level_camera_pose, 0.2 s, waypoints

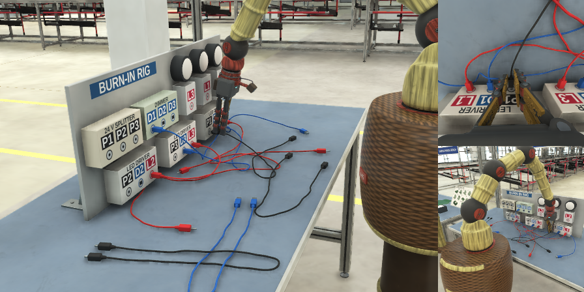R -11 506 1551, -20 98 8, -38 0 -93, 14. Camera 558, -1 35 94, 100 4 0
R497627638480598508462500407014

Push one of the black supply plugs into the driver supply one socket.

R496627638481598509462501408000
